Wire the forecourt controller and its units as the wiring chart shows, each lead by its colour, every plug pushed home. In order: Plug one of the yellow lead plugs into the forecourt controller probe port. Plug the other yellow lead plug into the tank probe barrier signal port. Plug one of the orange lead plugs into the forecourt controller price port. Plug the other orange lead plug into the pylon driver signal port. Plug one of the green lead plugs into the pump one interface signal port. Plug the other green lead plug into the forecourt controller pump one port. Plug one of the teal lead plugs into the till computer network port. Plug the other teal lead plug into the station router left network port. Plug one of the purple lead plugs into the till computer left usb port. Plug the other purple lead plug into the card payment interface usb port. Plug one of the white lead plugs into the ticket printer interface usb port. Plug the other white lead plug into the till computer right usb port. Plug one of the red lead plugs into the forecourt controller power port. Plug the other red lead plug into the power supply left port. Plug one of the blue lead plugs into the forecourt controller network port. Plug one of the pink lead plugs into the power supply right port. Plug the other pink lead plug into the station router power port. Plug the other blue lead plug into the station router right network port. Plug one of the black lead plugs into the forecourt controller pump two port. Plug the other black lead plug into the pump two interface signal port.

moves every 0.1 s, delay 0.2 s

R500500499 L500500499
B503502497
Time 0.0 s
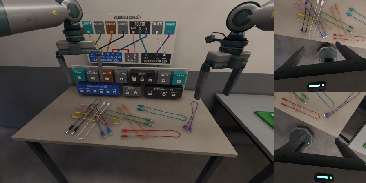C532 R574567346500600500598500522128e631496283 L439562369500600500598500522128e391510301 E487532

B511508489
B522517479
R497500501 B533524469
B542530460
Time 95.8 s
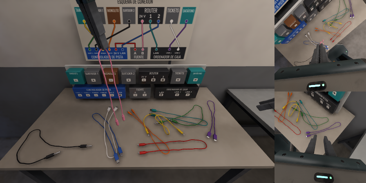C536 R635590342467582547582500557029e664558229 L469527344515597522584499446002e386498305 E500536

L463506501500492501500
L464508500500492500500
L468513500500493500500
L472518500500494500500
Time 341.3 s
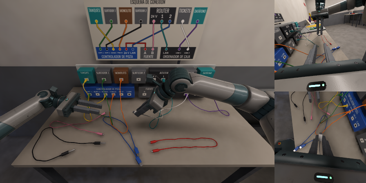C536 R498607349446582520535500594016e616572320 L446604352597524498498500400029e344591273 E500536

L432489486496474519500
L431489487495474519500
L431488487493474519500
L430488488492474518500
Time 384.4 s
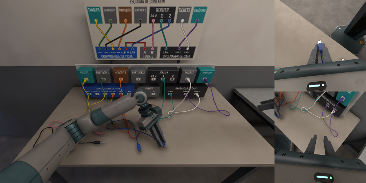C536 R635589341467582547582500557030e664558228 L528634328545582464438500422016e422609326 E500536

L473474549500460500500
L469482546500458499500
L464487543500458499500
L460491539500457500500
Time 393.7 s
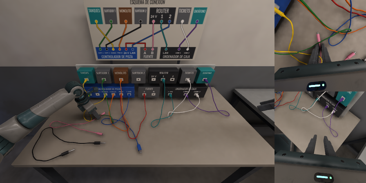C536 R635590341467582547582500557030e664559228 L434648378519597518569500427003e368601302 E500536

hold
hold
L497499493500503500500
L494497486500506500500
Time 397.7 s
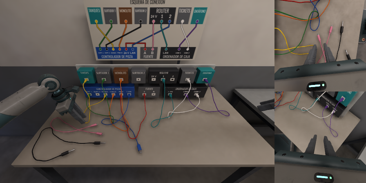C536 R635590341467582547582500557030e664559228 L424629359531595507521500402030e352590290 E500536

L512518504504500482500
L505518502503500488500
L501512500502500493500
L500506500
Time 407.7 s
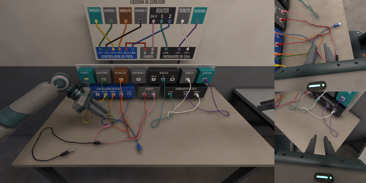C536 R635590341467582547582500557030e664559228 L452621352558582500499501400029e357595293 E500536

L488530492500509500500
L494518496500505500500
L498509498
hold
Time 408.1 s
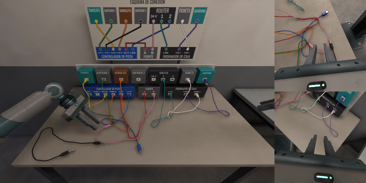C536 R635590341467582547582500557030e664559229 L444633347557582490483500402029e355598289 E500536

hold
hold
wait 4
L501500499
hold
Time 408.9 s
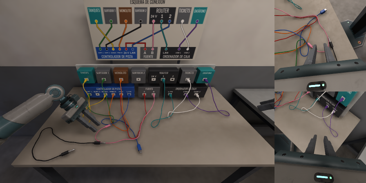C536 R635590341467582547582500557030e664559229 L444634347557582489481500402029e355599289 E500536

hold
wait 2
L502490500
L505481502500498500500
L511477511500488500500
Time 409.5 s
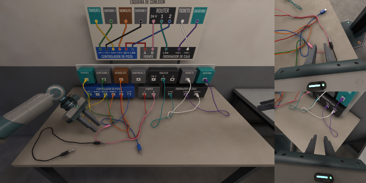C536 R635590341467582547582500557030e664559229 L444634347557582489481500402029e355599289 E500536

L516481521500477501500
L520490528500467500500
L520498530501462500500
L516508524501464499500
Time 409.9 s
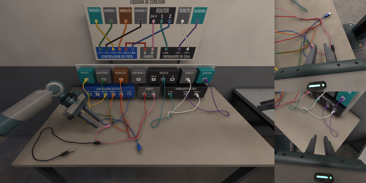C536 R635590341467582547582500557030e664559229 L447628350557582495492500400029e356597291 E500536

L510515516501469499500
L505518509500477499500
L502517504500484500500
L501512501500491500500
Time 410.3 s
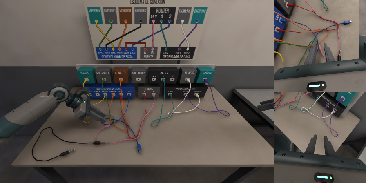C536 R635590341467582547582500557030e664559229 L453630359553582521536500407029e357600290 E500536

hold
hold
hold
hold
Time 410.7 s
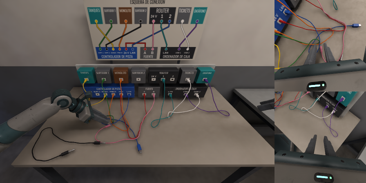C536 R635590341467582547582500557030e664559229 L454634360551582526546500411029e357602289 E500536

L499501499500500500492
L499504498
L499506498
L500507498
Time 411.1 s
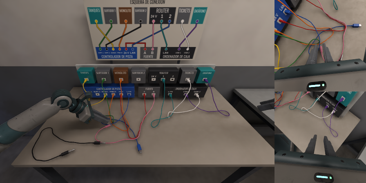C536 R635590341467582547582500557030e664559229 L454634360551582526546500411021e357602289 E500536

L500507499
L500507499
L499507499
L499507499
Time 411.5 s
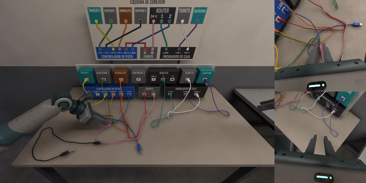C536 R635590341467582547582500557030e664559229 L454637360551582526546500411021e357603288 E500536

L499507499
L500508499
L500508498
L500508498
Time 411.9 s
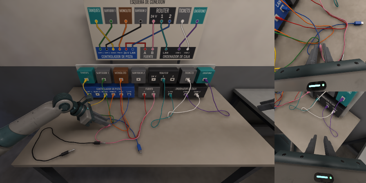C536 R635590341467582547582500557030e664559229 L454639360551582526546500411021e357604288 E500536

L500507499
L499507499
L500507500
L499507499
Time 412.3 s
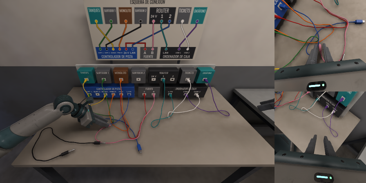C536 R635590341467582547582500557030e664559229 L454642360551582526546500411021e358605287 E500536

L500507499
L500507499
L500508499
L500508499
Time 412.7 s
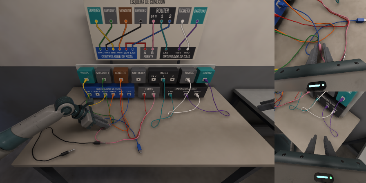C536 R635590341467582547582500557030e664559229 L454644360551582526546500411021e358606286 E500536

L499508499
L499507499
L499505499
L499505499
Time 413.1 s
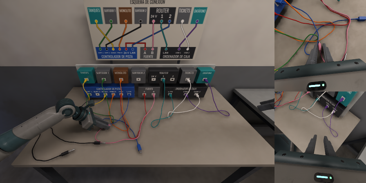C536 R635590341467582547582500557030e664559229 L454646360551582526546500411021e358607286 E500536

L500500499
hold
hold
hold
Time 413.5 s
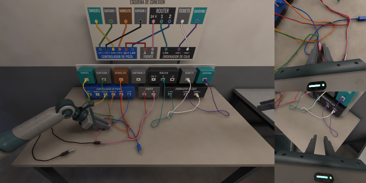C536 R635590341467582547582500557030e664559229 L454646360551582527546500411021e358607286 E500536

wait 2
L499502500
L499504500500500500478
hold
L500504499
hold
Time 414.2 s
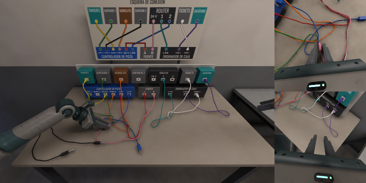C536 R635590341467582547582500557030e664559229 L454646360551582527546500411012e358607286 E500536

hold
hold
L499491499
L499478499500499501500
L502458504500495500500
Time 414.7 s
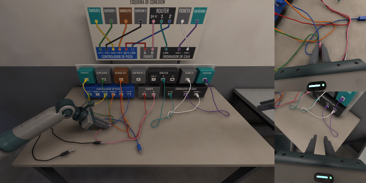C536 R635590341467582547582500557030e664559229 L454646360551582526546500411011e358607286 E500536

L508444509500490500500
L520439518500485500500
L532442524500482500500
L543449530500478500500
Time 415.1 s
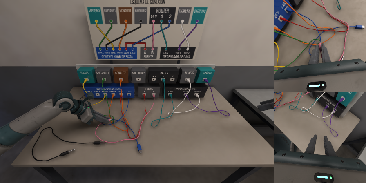C536 R635590341467582547582500557030e664559229 L456630363548582531554500416011e360602293 E500536

L549455532500476500500
L554462533501474500500
L556466533501474500500
L558471533501473500500
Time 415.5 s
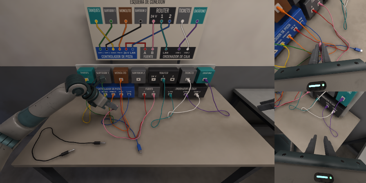C536 R635590341467582547582500557030e664559229 L471615373538582542574500433011e378598312 E500536

L559474533501473500500
L560478532501473500500
L560481532501474500500
L561483532501475500500
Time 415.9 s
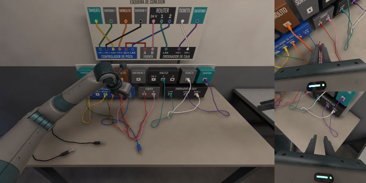C536 R635590341467582547582500557030e664559228 L489607383525582551590500456011e398595325 E500536

L562485533501477500500
L562489536501479500500
L560493540501481500500
L548498542501486500500
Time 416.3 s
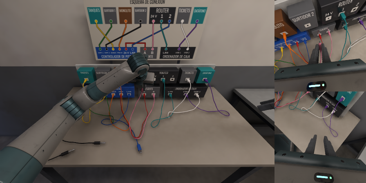C536 R635590341467582547582500557030e664559228 L509601394509583556599500483011e428587335 E500536

L534502543
L518504537502496499500e530484499
L507504530e516488500
L502502518501500499500
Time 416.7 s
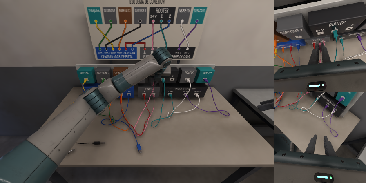C536 R634590341467582547582500557030e664559228 L526600409500583557600501499011e455577337 E500536

hold
hold
hold
hold
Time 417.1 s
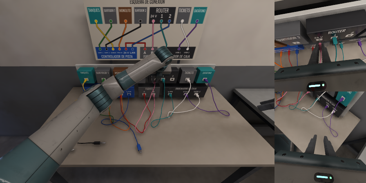C536 R634590341467582547582500557030e664559228 L527601414500582557600500500011e457574337 E500536

hold
L498500499
hold
L498500499
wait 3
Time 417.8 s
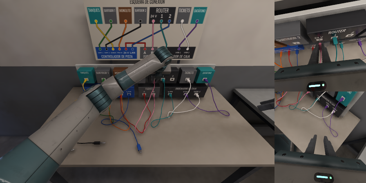C536 R635590341467582547582500557030e664559228 L527601414500582557600500499011e457575337 E500536

L499499500
L499499503
L499498505
L499498506
L499499506
L499499506
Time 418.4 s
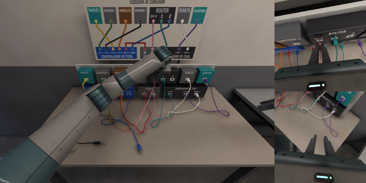C536 R635590341467582547582500557030e664559228 L527601416500582557600500499012e458574337 E500536

L499499507
L499500509
L499500510
L499500511
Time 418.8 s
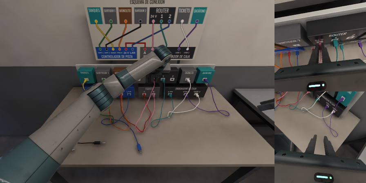C536 R635590341467582547582500557030e664559229 L527601417500583556600500499011e459573337 E500536

L498500511
hold
hold
hold
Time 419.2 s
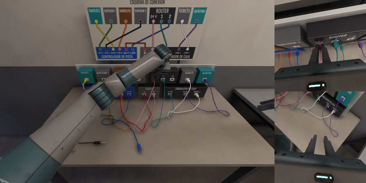C536 R635589341467582547582500557030e664559229 L527601419500583555600500499011e460572337 E500536

R487502499 L499500503502500500500
R473505497500498500500 L499501500501500500518
R454509494500490500500 L499501499500500500500
R441511492500482500500 L498500497
R431512490500473500500 L497492487
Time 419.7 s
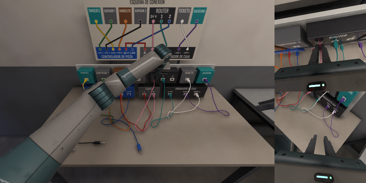C536 R630591341466582547581500558030e664559229 L527601419500584555600501499029e460572337 E500536

R428513489500467500500 L492485477
R429514489500463500500 L478479467501502500500
R431513490500461501500 L461476461500503500500
R433512490500460501500 L442478461500505500500e433511504
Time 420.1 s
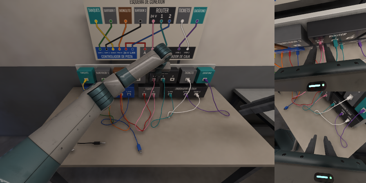C536 R608595338454582534560500580030e664557238 L526598414500583555600500499029e456573337 E500536

R435512490500460501500e490488557 L429482465500505500500e418498503
R438512491500459500500 L421488469500506500500e401483498
R440511491500459500500 L418492471499507500500e396476491
R441512491500458500500 L417495471498508500500e401484483
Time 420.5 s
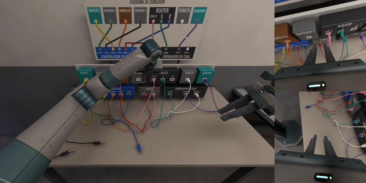C536 R585600335443582510518500598030e661553256 L507591402503582557600500494029e430574338 E500536

R442513491500459500500 L417498471498509500500e410495476
R443513492500458501500 L418498472498509500500e414504469
R443512492500459501500 L417499473499509500500e416507462
R443512491500459500500 L417499472499509500500e419506456
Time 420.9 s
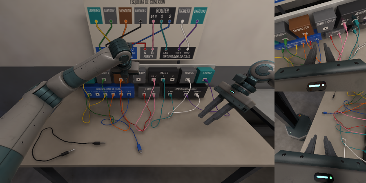C536 R566604333446582482469500595030e652550280 L481589394509582556599500484029e398571332 E500536

R444512491501459500500 L418499471499510500500
R444514491501460500500 L418499471500510500500
R444514492501460500500 L419500470500510500500
R443515492500461500500e427507562 L419500470500510500500
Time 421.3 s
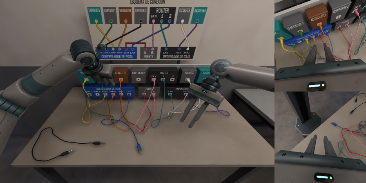C536 R547608330460582459428500570030e635550305 L454589385515583554596500474029e372573316 E500536

R443516492500461500500e420507558 L420500469500510500500
R442519491500462500500e416508551 L421500468500510500500e445498425
R441521491500463500500e412510545 L422500467500510500500
R441525491501465501500e410515538 L422500466500509500500
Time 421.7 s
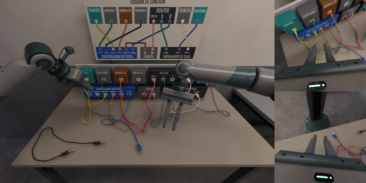C536 R531612329479582446407500536030e617552320 L430589377521582553593500464029e354573298 E500536

R442529492501467501500e412518530 L422500466500509500500
R451533493501471501500 L423500464500508500500
R463536494501477500500 L424500463500508500500
R478533496501484500500 L425500461500507500500
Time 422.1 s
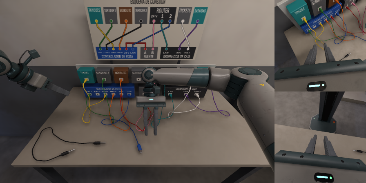C536 R509622326506582443401500490030e581558336 L400589365527582550588500452029e336568264 E500536

R489528498501489500500 L427499460500507501500
R496517499e488507501 L435499462501505501500
L445499466501504500500
L460500472500503500500
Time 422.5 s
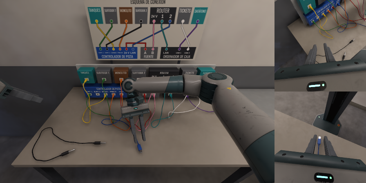C536 R501631325516582445404500472030e571563338 L378590354531582548584500446029e331558244 E500536

L472499479
L485500487
hold
hold
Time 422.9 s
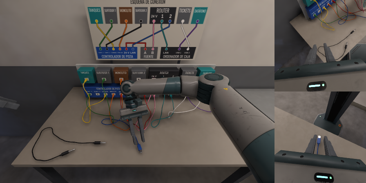C536 R501633325518582445405500470030e569563338 L361589344533582547582500442029e331547228 E500536

hold
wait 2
R502500499
R503501499 L503499499
R504501499 L504499499
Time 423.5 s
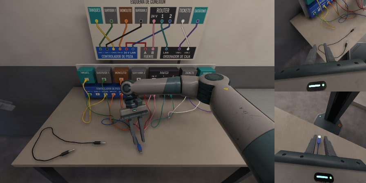C536 R501633325517582446405500470030e569563338 L360590343533582547582500442029e331547228 E500536

hold
hold
hold
R500502499
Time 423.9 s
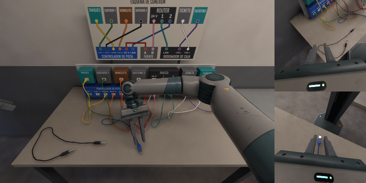C536 R502633325517582446405500470030e570564338 L361589343533582547582500442029e331547228 E500536

R500513500
R499525501500499501500
R500532501
R500531500e494519499
R501525499e496513499
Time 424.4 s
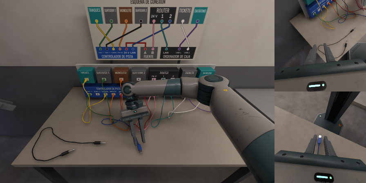C536 R501638326517582445405500469030e569568338 L361589343533582547582500442029e331547228 E500536

R501518499500500500500
R501511499
hold
hold
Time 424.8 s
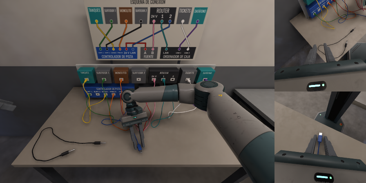C536 R501647326518582445405500469030e568572338 L361590343533582547582500442029e331547228 E500536

R501502499501500500470
hold
hold
hold
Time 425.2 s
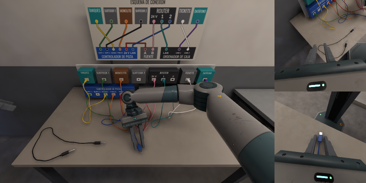C536 R501647326518582445405500469016e568572338 L361590343533582547582500442029e331547228 E500536

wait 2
R501490502500501500500
R501478506500503500500
R503462514500512500500e514477501
R506454520500523500500e527475499
